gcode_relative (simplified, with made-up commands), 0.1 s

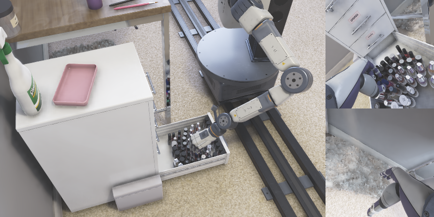R 610 -133 342, 0 0 -100, 100 0 0, 96, tips 15 -12 123, 21 106 124, 4 106 125, -13 107 122, -28 104 102. L 267 524 133, 9 3 -100, -97 -21 -9, 12, tips 15 -27 124, 15 -66 126, 6 -44 74, -10 -40 66, -21 -39 60. Base. Camera 397 1309 1376, 1 -64 -77, -100 2 -3

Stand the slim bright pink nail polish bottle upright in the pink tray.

T2 G91 G1 X0.1 Y-0.1 Z-4.0 A0.0 B0.0 C0.0 S12.9
